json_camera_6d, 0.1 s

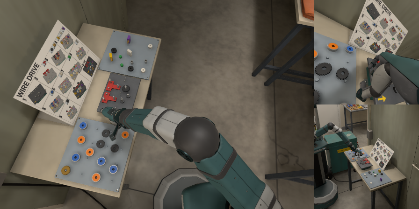R -219 80 939, -11 43 90, -73 -65 23, 30, tips 16 16 107, 16 78 108, 6 44 75. Base. Camera 1827, 5 -39 -92
{"arm": {"position": [-0.219, 0.080, 0.939], "rotation": [-0.679, 0.626, -0.384, -0.727, -0.648, 0.227], "gripper": 0.030, "thumb": [0.016, 0.016, 0.107], "index": [0.016, 0.078, 0.108], "middle": [0.006, 0.044, 0.075]}, "base": [0.000, 0.000, 0.000]}

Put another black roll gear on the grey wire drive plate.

{"arm": {"position": [-0.230, 0.112, 0.939], "rotation": [-0.663, 0.629, -0.406, -0.740, -0.632, 0.228], "gripper": 0.030, "thumb": [0.016, 0.016, 0.107], "index": [0.016, 0.078, 0.107], "middle": [0.006, 0.044, 0.075]}, "base": [0.000, 0.000, 0.000]}
